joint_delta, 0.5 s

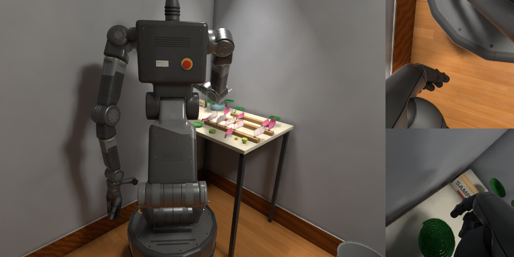R joints 33 7 -44 92 -6 -100 69, 495 -80 856, -2 1 -100, 86 -51 -2, 55, tips 15 -1 125, 15 95 125, 7 44 73, -10 41 63, -22 40 56. L joints -23 13 -29 32 -13 -13 43, -154 289 415, -67 10 -73, -74 -3 67, 96, tips 15 12 123, 21 -106 124, 4 -106 125, -13 -107 122, -28 -104 102. Torso joints 353. Base. Camera -1094 -2 1256, 93 -8 -36, -8 -100 3

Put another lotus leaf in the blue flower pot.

R450601560678533406467501t500499500i500500500m500500501r500500502l501498502 L501499500498499501500500 B500500500
